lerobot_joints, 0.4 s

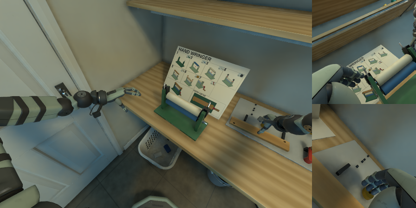R joints 145 54 -1 98 22 9 -24, 516 -487 63, 8 7 -99, 85 -52 3, 66, tips 12 0 104, 18 79 105, 3 78 105, -10 79 102. L joints 127 50 17 103 -37 -23 -62, 521 153 176, 11 -66 -74, -56 57 -60, 81, tips 13 10 103, 18 -89 104, 3 -89 105, -11 -90 102. Torso joints 733. Base. Camera 133 7 605, 67 6 -74, 9 -100 0
{"right_j1.pos": 144.5, "right_j2.pos": 53.6, "right_j3.pos": -1.0, "right_j4.pos": 98.1, "right_j5.pos": 22.5, "right_j6.pos": 9.2, "right_j7.pos": -24.0, "right_grip.pos": 81, "right_thumb_x.pos": 12.4, "right_thumb_y.pos": 0.3, "right_thumb_z.pos": 104.3, "right_index_x.pos": 17.5, "right_index_y.pos": 78.6, "right_index_z.pos": 105.4, "right_middle_x.pos": 2.9, "right_middle_y.pos": 78.3, "right_middle_z.pos": 104.8, "right_ring_x.pos": -10.1, "right_ring_y.pos": 79.0, "right_ring_z.pos": 101.7, "left_j1.pos": 127.4, "left_j2.pos": 50.3, "left_j3.pos": 16.9, "left_j4.pos": 102.5, "left_j5.pos": -37.2, "left_j6.pos": -23.3, "left_j7.pos": -62.0, "left_grip.pos": 100, "left_thumb_x.pos": 12.6, "left_thumb_y.pos": 10.3, "left_thumb_z.pos": 103.3, "left_index_x.pos": 17.8, "left_index_y.pos": -89.0, "left_index_z.pos": 104.3, "left_middle_x.pos": 3.3, "left_middle_y.pos": -89.5, "left_middle_z.pos": 105.3, "left_ring_x.pos": -10.6, "left_ring_y.pos": -90.1, "left_ring_z.pos": 102.1, "t1.pos": 733.2, "forward.pos": 0.0, "left.pos": 0.0, "turn_left.pos": 0.0}

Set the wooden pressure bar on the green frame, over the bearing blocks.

{"right_j1.pos": 135.4, "right_j2.pos": 54.1, "right_j3.pos": 1.6, "right_j4.pos": 95.8, "right_j5.pos": 17.7, "right_j6.pos": 12.4, "right_j7.pos": -23.9, "right_grip.pos": 82, "right_thumb_x.pos": 12.5, "right_thumb_y.pos": 0.2, "right_thumb_z.pos": 104.3, "right_index_x.pos": 17.5, "right_index_y.pos": 79.3, "right_index_z.pos": 105.1, "right_middle_x.pos": 2.9, "right_middle_y.pos": 78.5, "right_middle_z.pos": 104.8, "right_ring_x.pos": -10.0, "right_ring_y.pos": 79.2, "right_ring_z.pos": 101.7, "left_j1.pos": 127.5, "left_j2.pos": 50.3, "left_j3.pos": 16.9, "left_j4.pos": 102.6, "left_j5.pos": -37.2, "left_j6.pos": -23.3, "left_j7.pos": -62.0, "left_grip.pos": 100, "left_thumb_x.pos": 12.6, "left_thumb_y.pos": 10.3, "left_thumb_z.pos": 103.3, "left_index_x.pos": 17.8, "left_index_y.pos": -89.0, "left_index_z.pos": 104.3, "left_middle_x.pos": 3.3, "left_middle_y.pos": -89.5, "left_middle_z.pos": 105.3, "left_ring_x.pos": -10.6, "left_ring_y.pos": -90.1, "left_ring_z.pos": 102.1, "t1.pos": 733.1, "forward.pos": 0.0, "left.pos": 0.0, "turn_left.pos": 0.0}
